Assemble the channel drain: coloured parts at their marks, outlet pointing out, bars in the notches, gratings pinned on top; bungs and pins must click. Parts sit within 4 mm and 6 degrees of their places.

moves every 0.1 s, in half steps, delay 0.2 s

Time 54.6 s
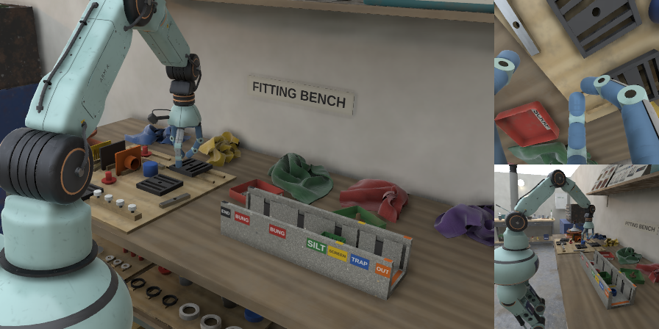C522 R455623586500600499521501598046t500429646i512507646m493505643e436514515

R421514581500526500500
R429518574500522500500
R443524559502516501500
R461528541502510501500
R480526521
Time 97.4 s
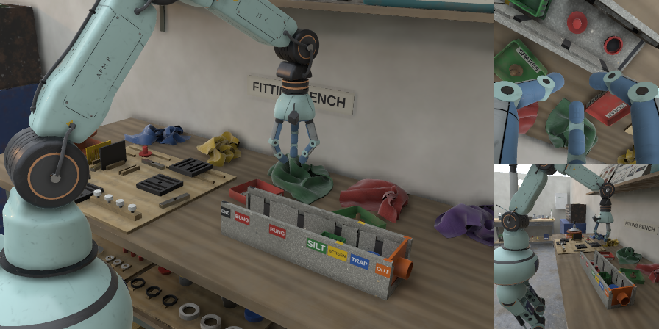C522 R522597526502600498420503560032t500476647i521512647m479512646e456498480

R412498588
R413500586
R416500585504500502500
R416500585
R413500586
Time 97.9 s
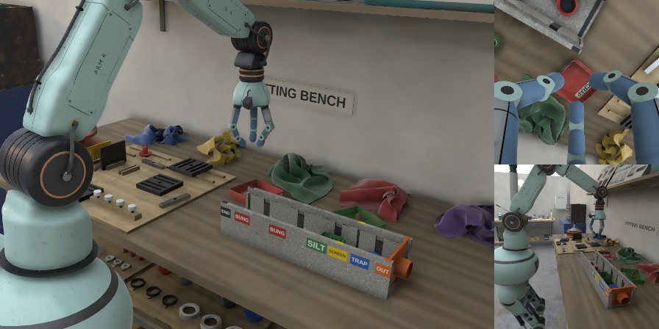C522 R501597547502600498420503560032t500476647i521512647m479512646e448498488

R414500584501500503500
R413502586
R416502585
R416502585
R413504586
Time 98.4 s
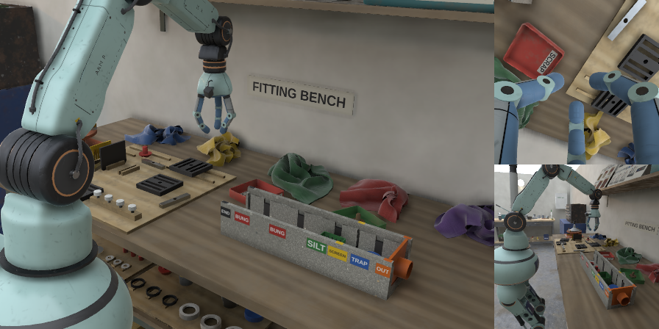C522 R475597574501600499420502560032t500476647i521512647m479512646e441503500

R414506584
R416506585
R416508585503500504500
R418512582
R423514575
